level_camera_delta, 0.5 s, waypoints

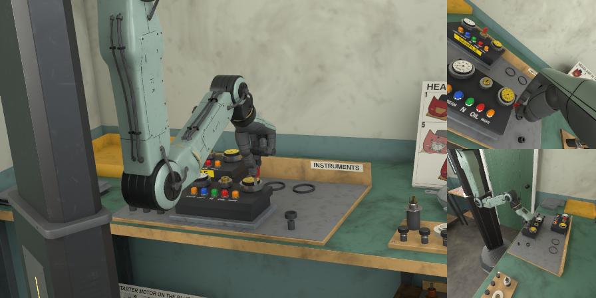R 24 595 1772, 1 100 0, 49 0 87, 0, tips 19 47 148, 22 66 150, 8 54 76, -13 51 68. Base. Camera 747, -3 29 96, 100 9 0

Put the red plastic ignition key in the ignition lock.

R460480540502413503500t503514495i503485495m500499500r500499501 B500500500
